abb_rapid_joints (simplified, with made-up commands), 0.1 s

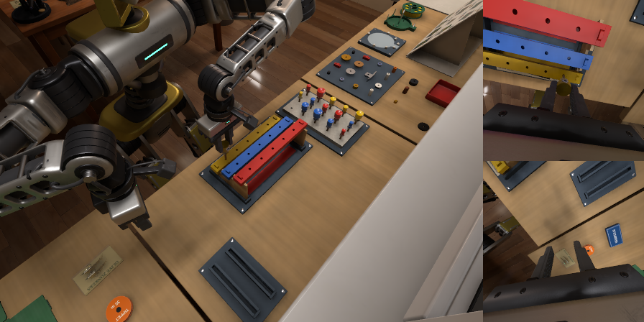R joints 103 74 -83 122 104 -105 -13, 340 -300 1023, 0 0 -100, 90 -44 0, 40. L joints 105 12 -100 111 101 -78 89, 320 -20 936, 0 0 -100, -15 -99 0, 26. Torso joints 374. Base. Camera 635 -351 1527, -34 44 -83, 81 59 -2
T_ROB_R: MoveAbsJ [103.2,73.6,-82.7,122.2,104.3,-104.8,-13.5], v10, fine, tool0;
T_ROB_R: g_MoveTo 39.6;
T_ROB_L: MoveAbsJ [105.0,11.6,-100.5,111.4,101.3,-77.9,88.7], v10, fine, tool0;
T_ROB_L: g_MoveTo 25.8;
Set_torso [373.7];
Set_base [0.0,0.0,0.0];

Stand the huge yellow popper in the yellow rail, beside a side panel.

T_ROB_L: MoveAbsJ [104.9,11.6,-100.6,111.4,101.2,-77.8,88.7], v10, fine, tool0;
T_ROB_L: g_MoveTo 18.0;
Set_base [0.2,-0.1,0.0];
